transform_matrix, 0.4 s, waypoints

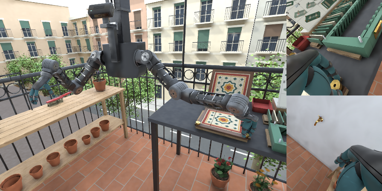R 557 -243 213, 0 0 -100, 100 0 0, 96, tips 15 -12 123, 21 106 124, 4 106 125, -13 107 122. L 218 881 43, -1 0 -100, 80 -60 -1, 18, tips 15 -30 125, 24 -62 126, 6 -64 125, -10 -41 62. Base. Camera 1009 719 533, -82 -45 -36, -46 89 -6
right matrix: -0.001 1.000 0.000 0.557 1.000 0.001 0.000 -0.243 0.000 0.000 -1.000 0.213; gripper: 0.096; thumb: 0.015 -0.012 0.123; index: 0.021 0.106 0.124; middle: 0.004 0.106 0.125; ring: -0.013 0.107 0.122
left matrix: 0.599 0.800 -0.008 0.218 0.800 -0.600 0.000 0.881 -0.005 -0.006 -1.000 0.043; gripper: 0.018; thumb: 0.015 -0.030 0.125; index: 0.024 -0.062 0.126; middle: 0.006 -0.064 0.125; ring: -0.010 -0.041 0.062
base: 0.000 0.000 0.000

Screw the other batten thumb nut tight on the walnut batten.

right matrix: -0.001 1.000 -0.001 0.557 1.000 0.001 0.000 -0.243 0.000 -0.001 -1.000 0.213
left matrix: 0.983 0.183 -0.004 0.219 0.183 -0.983 -0.003 0.878 -0.005 0.002 -1.000 0.043; gripper: 0.004; thumb: 0.016 -0.045 0.120; index: 0.022 -0.054 0.123; middle: 0.006 -0.057 0.123; ring: -0.010 -0.042 0.058
base: 0.000 0.000 -0.001
